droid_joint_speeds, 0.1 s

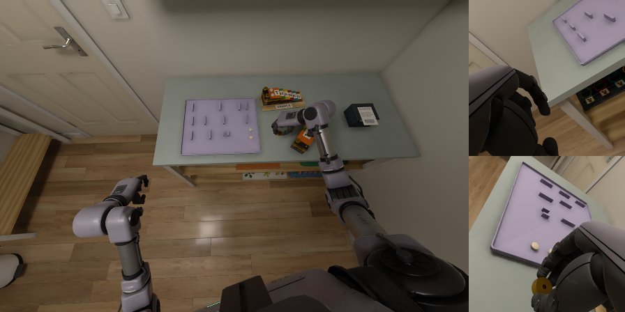R joints 17 28 96 58 -88 -48, 516 -345 108, 1 -1 -100, 56 83 0, 17, tips 15 30 124, 22 63 125, 5 62 125, -12 43 56, -28 40 51. L joints -7 17 133 18 -87 5, 410 299 147, 0 0 -100, -99 15 0, 15, tips 15 -25 109, 23 -67 109, 5 -43 74, -11 -40 66, -27 -38 59. Torso joints 557. Base. Head -17 69. Camera 213 -16 784, 35 -11 -93, -29 -96 0

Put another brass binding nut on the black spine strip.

[-0.14, 0.73, -0.25, 1.05, -0.29, -1.10, 0.97, 0.000, 0.000, 0.000, 0.000, 0.000, 0.000, 0.000, 0.000, 0.000, 0.000, 0.000, 0.000, 0.000, 0.000, 0.000, -0.01, -0.02, 0.01, -0.01, 0.00, -0.01, 0.84, 0.000, 0.000, 0.000, 0.000, 0.000, 0.000, 0.000, 0.000, 0.000, 0.000, 0.000, 0.000, 0.000, 0.000, 0.000, 0.000, 0.000, 0.000, 0.00, 0.00, 0.00]
